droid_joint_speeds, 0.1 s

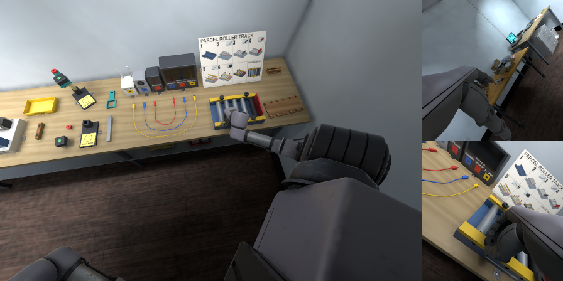R joints -21 27 93 -9 -51 66, 339 -501 77, 0 1 -100, 68 -74 -1, 22, tips 15 28 124, 22 65 125, 5 66 125, -12 43 56, -28 40 51. L joints 20 10 80 -54 -109 76, 436 496 297, -26 37 -89, 11 -91 -41, 96, tips 15 12 123, 26 -105 124, 5 -106 125, -16 -106 122, -40 -102 103. Torso joints 636. Base. Head -60 68. Camera 188 -49 924, 19 -32 -93, -87 -50 0

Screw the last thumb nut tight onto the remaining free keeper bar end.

[0.59, -0.37, -0.37, -0.40, -1.35, 1.46, 0.92, 0.000, 0.000, 0.000, 0.000, 0.000, 0.000, 0.000, 0.000, 0.000, 0.000, 0.000, 0.000, 0.000, 0.000, 0.000, -0.01, 0.00, 0.01, 0.00, 0.00, 0.00, 0.00, 0.000, 0.000, 0.000, 0.000, 0.000, 0.000, 0.000, 0.000, 0.000, 0.000, 0.000, 0.000, 0.000, 0.000, 0.000, 0.000, 0.000, 0.000, 0.00, 0.00, 0.00]
